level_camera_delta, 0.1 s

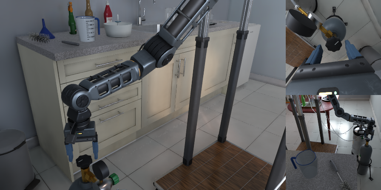R -199 514 612, 0 100 0, -99 0 -16, 74. Camera 1191, 1 42 91, 100 -1 0

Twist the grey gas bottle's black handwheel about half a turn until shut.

R501465500500500500500
